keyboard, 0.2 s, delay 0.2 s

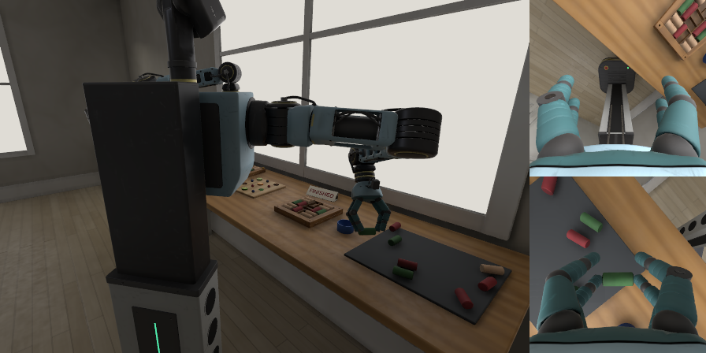R 308 383 740, 1 86 -50, -100 1 0, 45, tips 19 -31 131, 19 30 131, -19 31 131, -19 -31 131. L -117 161 997, 0 100 0, 98 0 -21, 112, tips 19 66 131, 19 -66 131, -19 -66 131, -19 66 131. Base. Camera 1283, 0 29 96, 100 0 0

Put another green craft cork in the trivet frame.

R> a23 r1 w39 q5
